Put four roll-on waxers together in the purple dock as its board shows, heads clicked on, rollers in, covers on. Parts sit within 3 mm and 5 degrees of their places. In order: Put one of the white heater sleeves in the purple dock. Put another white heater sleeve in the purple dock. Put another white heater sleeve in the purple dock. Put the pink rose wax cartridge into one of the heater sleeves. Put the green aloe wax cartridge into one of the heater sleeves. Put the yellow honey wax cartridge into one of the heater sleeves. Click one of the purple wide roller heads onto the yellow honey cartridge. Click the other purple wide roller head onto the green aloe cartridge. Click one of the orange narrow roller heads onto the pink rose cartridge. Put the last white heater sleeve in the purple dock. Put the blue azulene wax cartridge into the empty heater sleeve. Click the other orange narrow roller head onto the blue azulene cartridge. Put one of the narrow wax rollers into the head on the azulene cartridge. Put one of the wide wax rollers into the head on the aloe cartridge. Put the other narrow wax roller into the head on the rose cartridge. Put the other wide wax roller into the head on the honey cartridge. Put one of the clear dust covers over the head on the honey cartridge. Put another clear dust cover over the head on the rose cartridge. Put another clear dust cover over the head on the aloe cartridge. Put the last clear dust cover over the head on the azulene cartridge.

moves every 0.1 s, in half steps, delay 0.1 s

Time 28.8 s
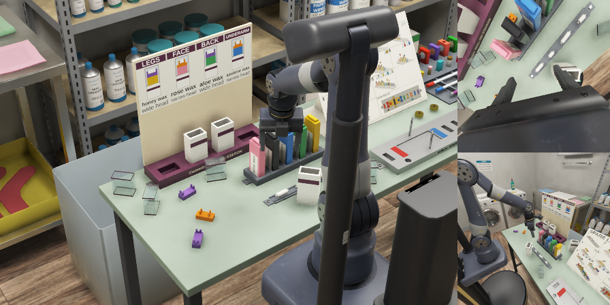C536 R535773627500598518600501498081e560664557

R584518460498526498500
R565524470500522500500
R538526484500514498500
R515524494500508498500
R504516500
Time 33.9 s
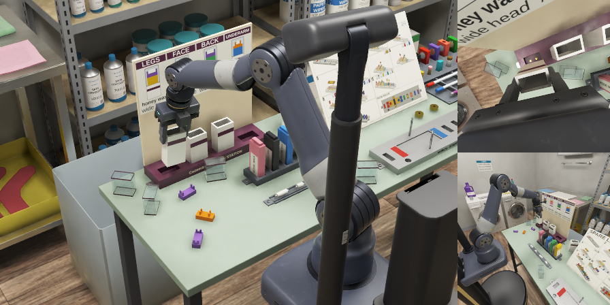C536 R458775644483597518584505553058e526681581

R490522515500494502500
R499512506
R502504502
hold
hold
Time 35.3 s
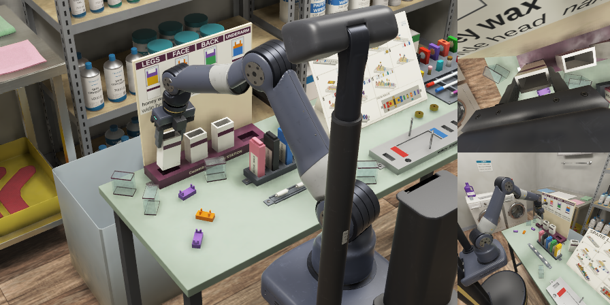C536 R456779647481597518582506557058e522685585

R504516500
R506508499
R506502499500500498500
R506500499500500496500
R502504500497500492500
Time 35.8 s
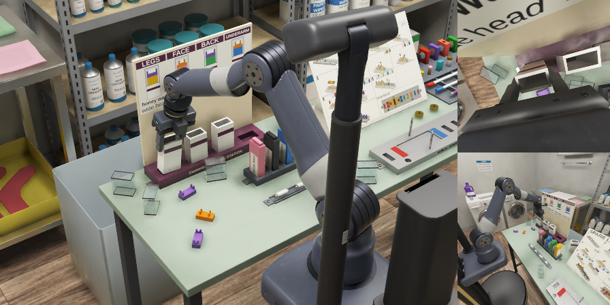C536 R456782647481597518581506558058e521686586

R498508500497500488500
R494516501494500487500
R496522500495500489500
R500524500
R502516498500500496500
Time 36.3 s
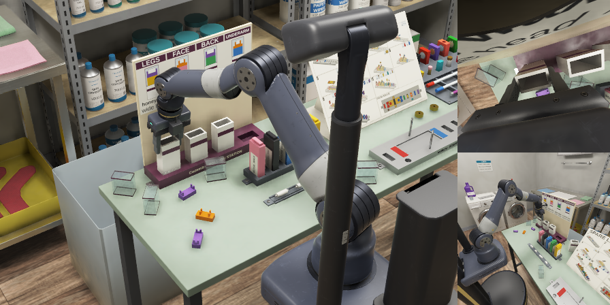C536 R454785647489598515582501557058e517690588

R504508498
hold
hold
R504498500500500498514
hold
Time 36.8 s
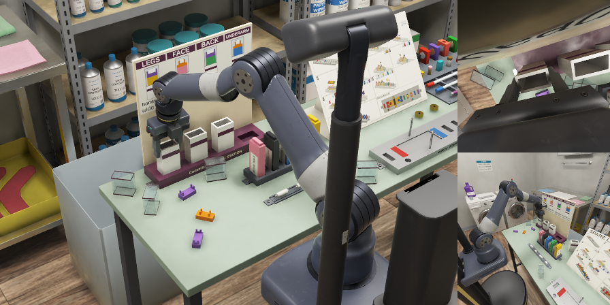C536 R454788647490598515582500557058e516692589

hold
hold
hold
hold
R502484498
R504466498500502502500
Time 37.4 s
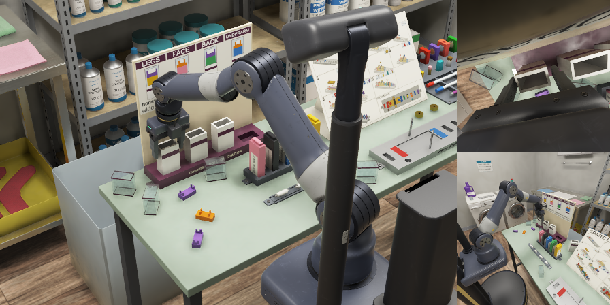C536 R454788647491598515582499557072e516692589

R508450499500508502500
R516446500500518500500
R528458499498528500500
R540470499498534500500
R550480498500536500500
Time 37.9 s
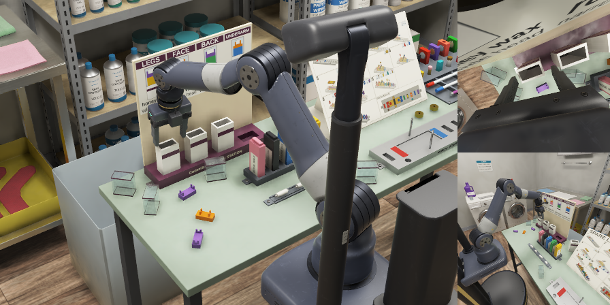C536 R457777647492598516589500546072e520687586

R554484498502536500500
R556486500500536500500
R558488499500536500500
R560490497500536500500
R560492497500536500500
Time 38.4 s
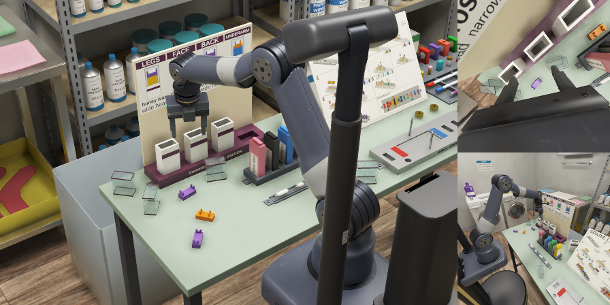C536 R472773647498598517599500514072e527681583

R560492497500534500500
R562492497500534500500
R562490497500536500500
R562492497500536498500
R560492497500536498500
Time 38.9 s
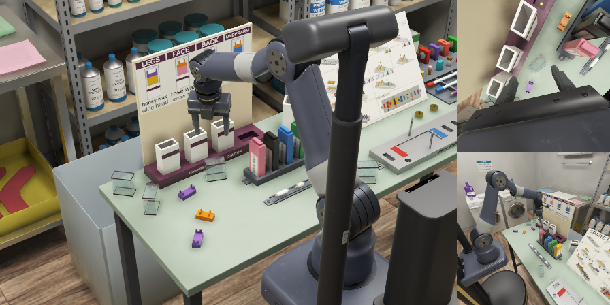C536 R488771647503598517598500480072e535676579

R560492497500536500500
R560492497500536500500
R558492497500536500500
R556494498500536500500
R556498498500534500500
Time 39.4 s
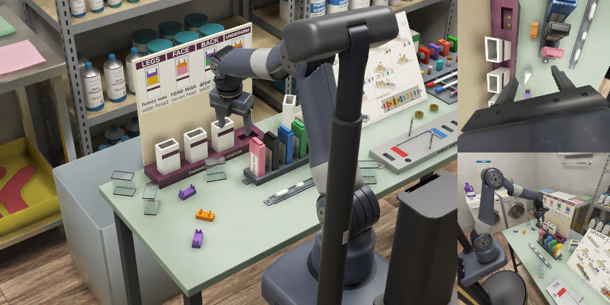C536 R504769646509598515585500447072e542672577

R552502498500534500500
R546506497500534500500
R536510498500532500500
R526514497500526500500
R514516498500516500500
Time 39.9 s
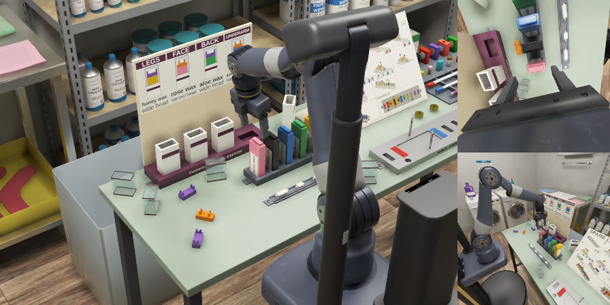C536 R517770646513598511564500423072e546671576

R506514499500508500500
R502510500
hold
hold
R500500498
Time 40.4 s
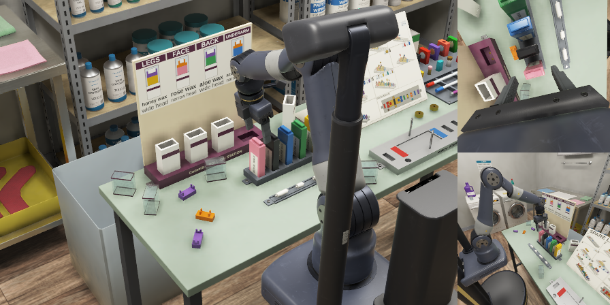C536 R519773646514598510557500418072e546672578

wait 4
R502500500
R500500500
hold
hold
hold
R502512500
R502526500
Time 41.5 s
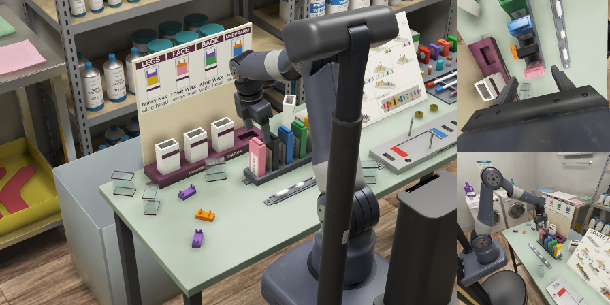C536 R518774646514598510558500418072e546672578

R500536500
R500538500500500500481
R502534500
R502524500
R502512500
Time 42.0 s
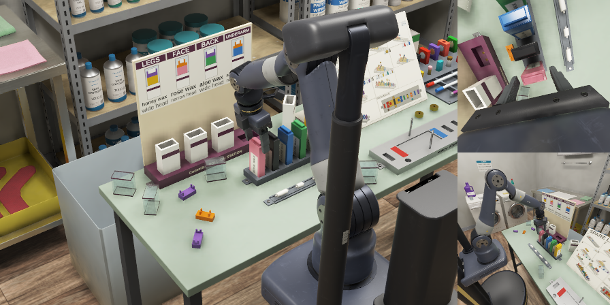C536 R518783646514598510558500418061e543674582

hold
hold
R500498498500500500487
hold
hold
hold
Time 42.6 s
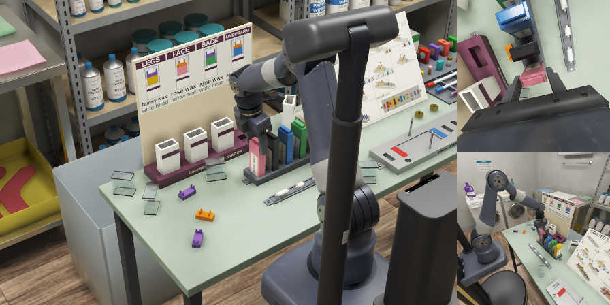C536 R518784646514598510558500418053e543675583

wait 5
R502498500500500500490
hold
hold
hold
R502484500
R500468500500498500500
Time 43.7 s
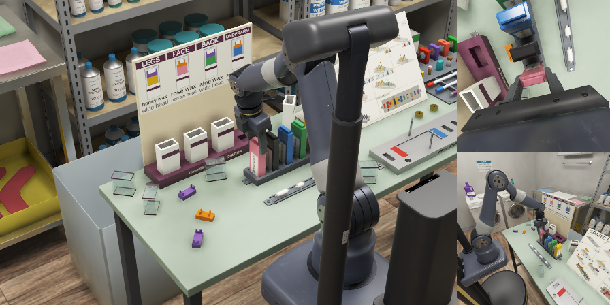C536 R518784646514598510558500418047e543675583

R498460500502490500500
R494458501502482500500
R486458502502474500500
R478462504504468500500
R472466505504464500500
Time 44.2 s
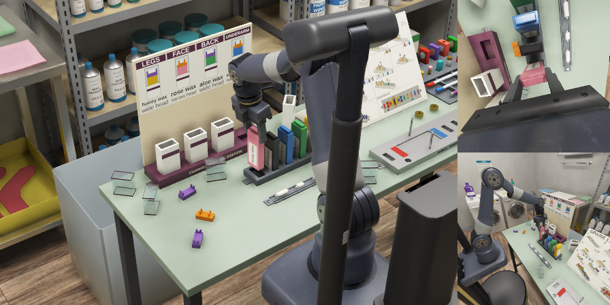C536 R516774646513598513568501426047e545672578

R468466506502464500500
R467466508502464500500
R467468508504464500500
R466470506504464502500
R464470506504466502500
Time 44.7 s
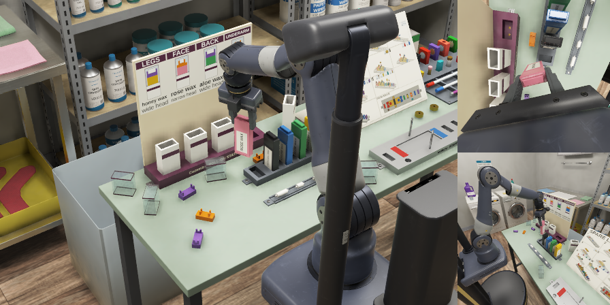C536 R507765648508598520589502454047e545671574

R462470506504466502500
R462470506502464502500
R462470506502464502500
R465472508502464502500
R463474508504464502500
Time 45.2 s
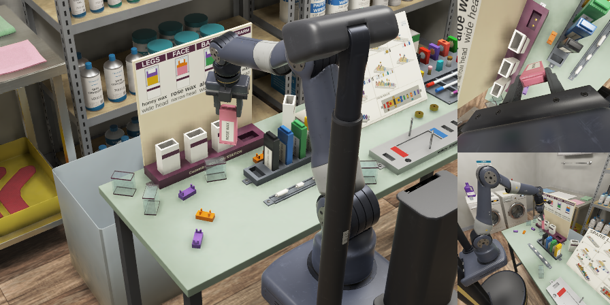C536 R497757650500597524599504486047e544670573

R463476508504466502500
R465478510502466504500
R465480512502464504500
R467484514502464504500
R467488514502464502500
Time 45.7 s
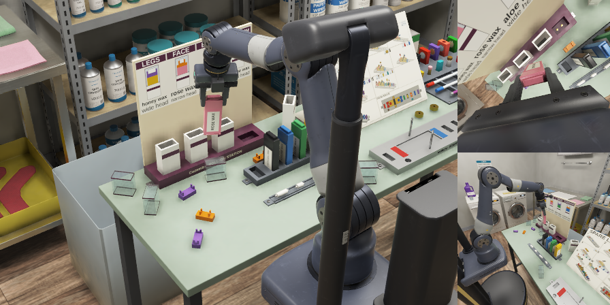C536 R487751653489596525598506520047e542671574

R470492516502466502500
R470496518502466504500
R476502519502470504500
R482506516502474502500
R489510511500484502500
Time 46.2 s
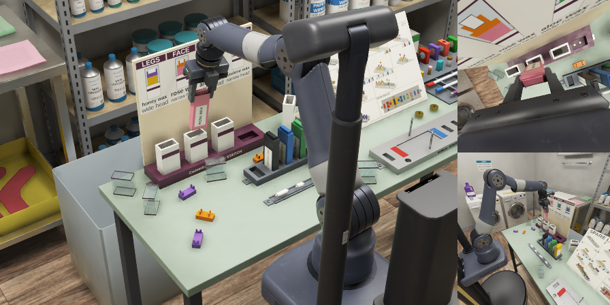C536 R478750657480596521586507550047e539674579

R497510506500492502500
R500506500
R502504498
hold
hold
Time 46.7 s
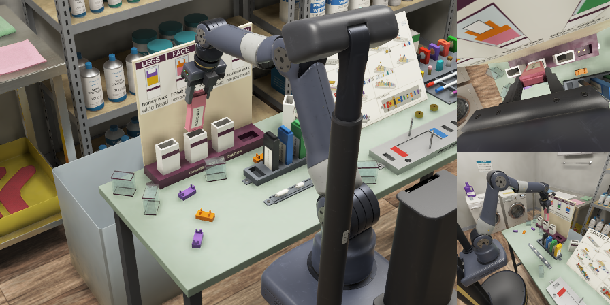C536 R476752659477595520582508557047e538676582

hold
R502508500
R502518500
R502518500500498500500
R504510500
R506504499500500498500
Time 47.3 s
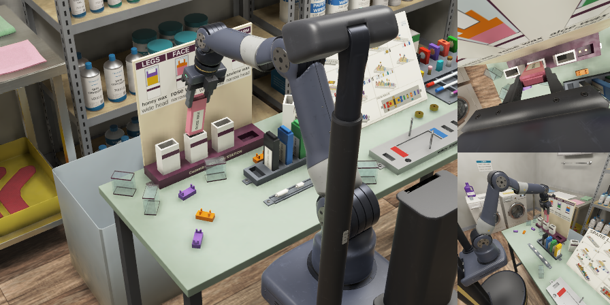C536 R476755659477595520582508557047e537676582

R506500499500500496500
R498502500497500490500
R490506503494500485500
R487512506494500483500
R488516503494500487500
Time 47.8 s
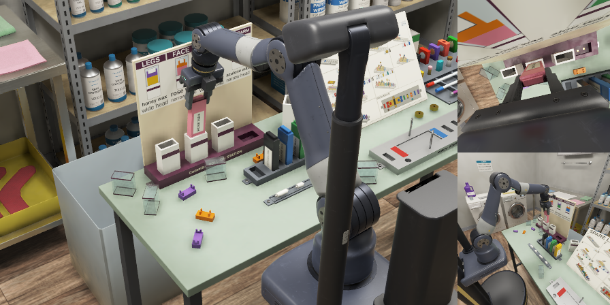C536 R475757660484597517582503557047e534679585

R494524503
R498534500500500498500
R500548498
R502558500
R502562500
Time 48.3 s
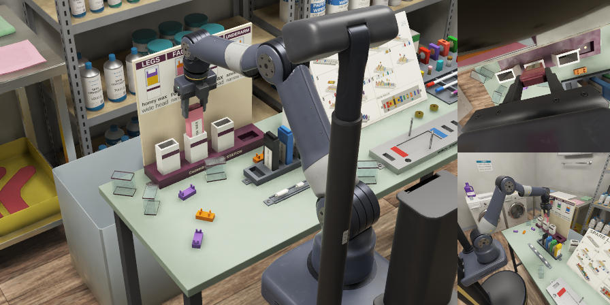C536 R473766661491598515582499557047e529684589

R502558500
R502544498
R504528498
hold
R502500500
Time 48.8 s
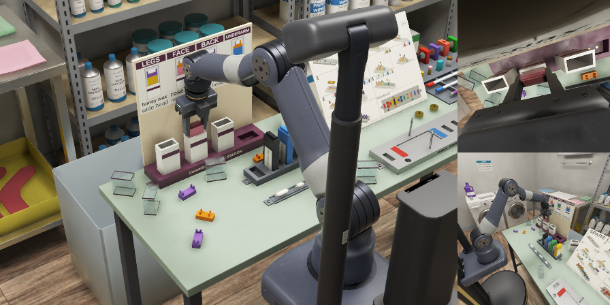C536 R473780661491598515582499557047e527687592

hold
hold
R502500500500500500514
hold
hold
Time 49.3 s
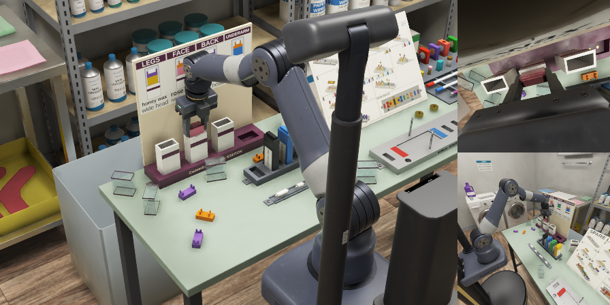C536 R473780661490598514582499557050e527687592

R502498498
hold
hold
hold
R502482500
R502466500500502500509
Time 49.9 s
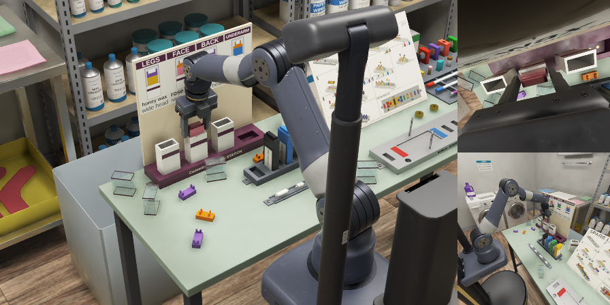C536 R473780661491598515582499557061e527687592

R508450499500508500500
R516446500500516500500
R532456502500526500500
R549474505500534500500
R559488505500536500500
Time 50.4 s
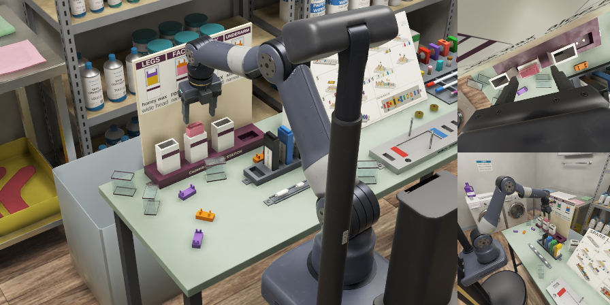C536 R478768661493598516590499544070e530683589

R565492505500536500500
R567494504500536500500
R569496504500536500500
R569498506500536500500
R571500506500536500500
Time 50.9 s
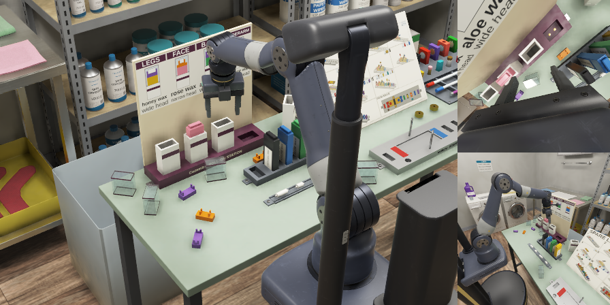C536 R496767663498598517599500511070e538679587

R571500504500536500500
R571500504500536500500
R569498504500536500500
R571498504500536500500
R569500504500536500500
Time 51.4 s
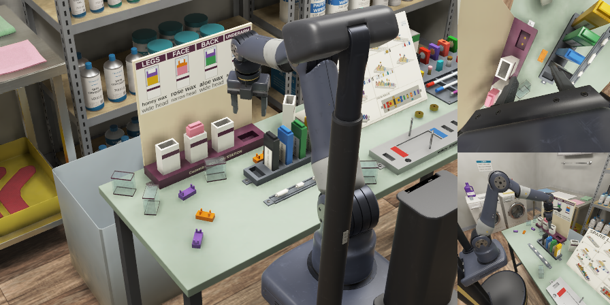C536 R515767664504598517597500476070e545676585

R569500504500536500500
R569500506500536500500
R571500504500536498500
R569502504500536498500
R565504503500536500500
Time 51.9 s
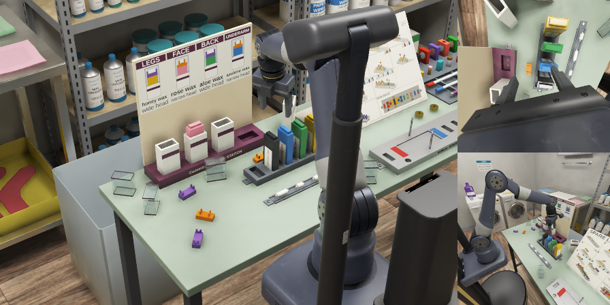C536 R533767666510598514583500445070e551674585

R561508503500536500500
R557510502500534500500
R544514501500530500500
R530518501500526500500
R516518500500516498500
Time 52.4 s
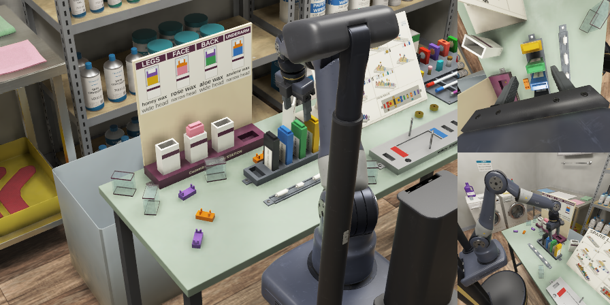C536 R548770667513599511562500422070e556674587

R506516499502508498500
R500510498
R500506498500500500500
hold
hold
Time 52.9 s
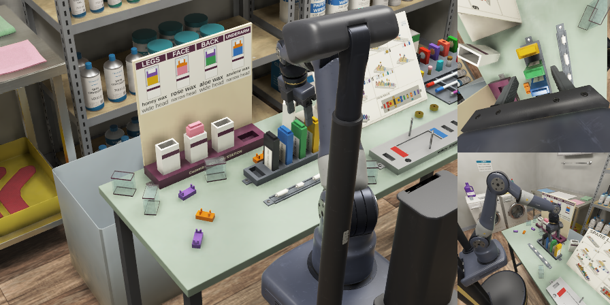C536 R549774667515598510558500418070e556676589

hold
R502512500
R502526500
R500536500
R500538498500500500483
R500534498
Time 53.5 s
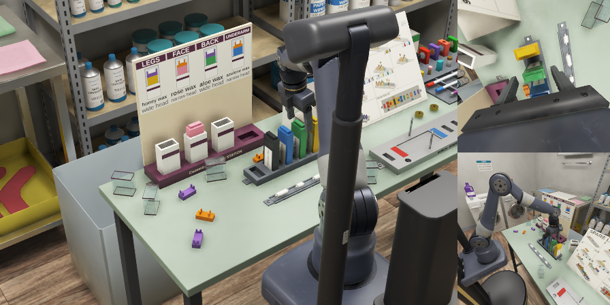C536 R549780667515598510558500418069e555677591

R502524498
hold
R502502498
R500500500500500502486
hold
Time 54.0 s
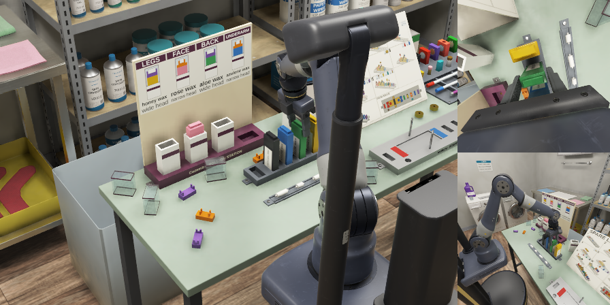C536 R549784667514598510558500418049e555679594

R500498498500500500500
hold
hold
R502500500
hold
hold
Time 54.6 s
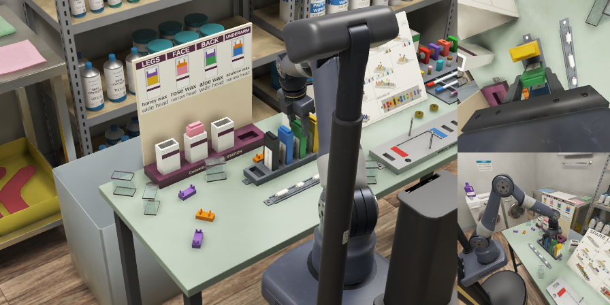C536 R549784667514598510558500418047e555679594

hold
R500484498
R500466498500498500500
R502450500500490500500
R502438500502482498500
R500430500502474498500
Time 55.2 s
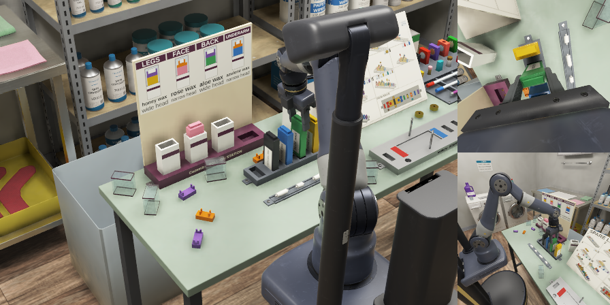C536 R549778667514599510560500420047e555677591

R500426500500468496500
R498426502500466496500
R496428500502464498500
R490436501502464498500
R482444502502464496500
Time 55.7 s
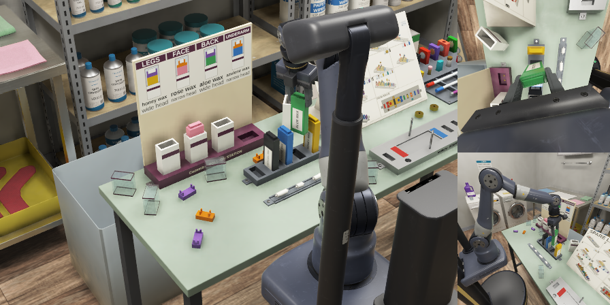C536 R548759667513598515581499442047e557672582

R472452503502464496500
R466460502502464498500
R458468503502464498500
R452476501502466498500
R442484503502466498500
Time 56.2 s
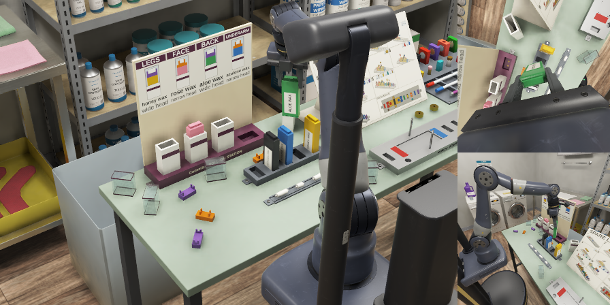C536 R540746668510597521596496473047e556670577

R434492503504464498500
R428498504504464500500
R424500505502464500500
R426504504502464500500
R424504505504464500500
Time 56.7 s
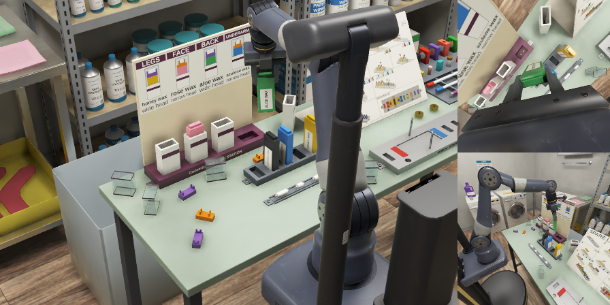C536 R522744669504597525600494506047e551671579

R426504502504464500500
R426506502504464500500
R432508502504466500500
R438512503504466500500
R452516501502470502500
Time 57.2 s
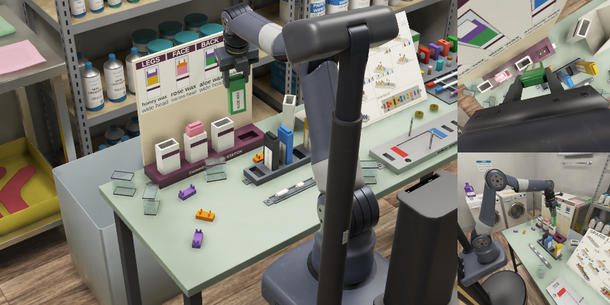C536 R501746671496596528592493539047e544674582

R468520500502476502500
R484518500502484502500
R494516499500492500500
R500510500500496500500
R502506498
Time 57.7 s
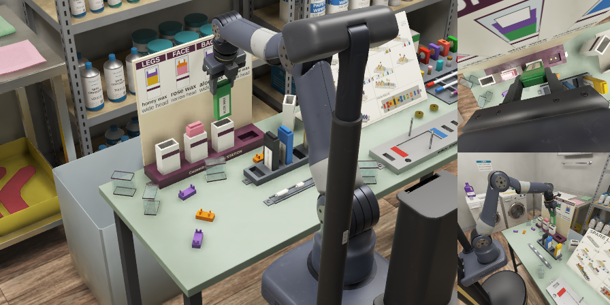C536 R493751671490595528583492556047e541676584

hold
hold
R502498500
hold
R502500500
R502508500
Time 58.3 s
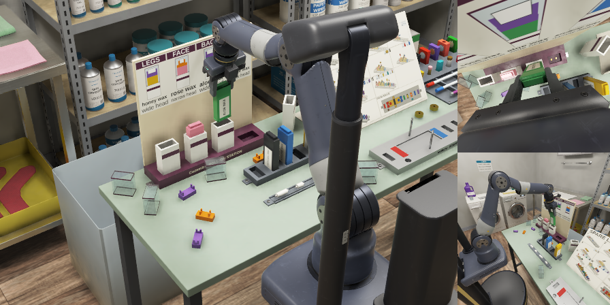C536 R493752671490595528582492556047e541676584

R502518500
R502516498
R502508498
R500502496
R500502496496500500500
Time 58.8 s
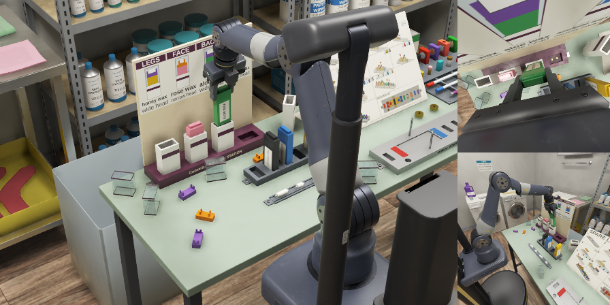C536 R493756671490595528582492556047e541677585

R500504502490498499500
R501508512484498500500
R502514516482500500500
R504516514486500500500
R503524508492500499500
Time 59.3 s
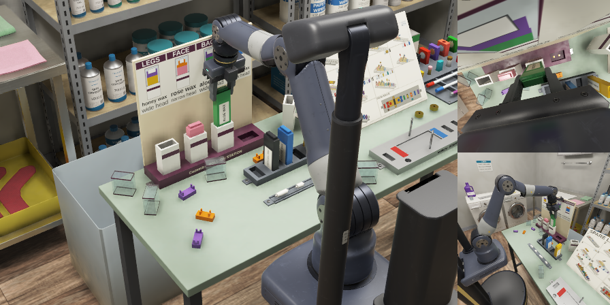C536 R492758673490598517582499557047e539681591

R502534502
R502548500
R502558498
R502562498
R500558498
